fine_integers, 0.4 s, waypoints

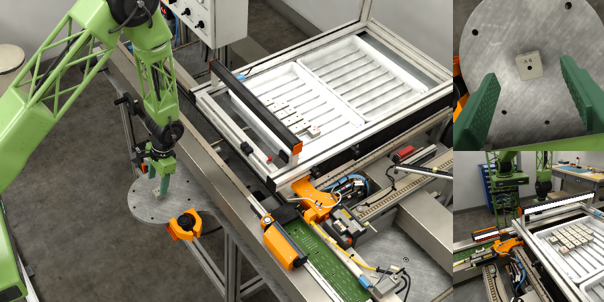R 619 140 63, -20 -3 -98, -11 99 0, 68. Base. Camera 344 -884 1380, 30 59 -74, 89 -45 0
61941,14015,6275,1581,-29298,209,6767,0,0,0

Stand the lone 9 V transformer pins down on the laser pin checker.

61967,13987,5448,1572,-29309,176,6766,4,0,0
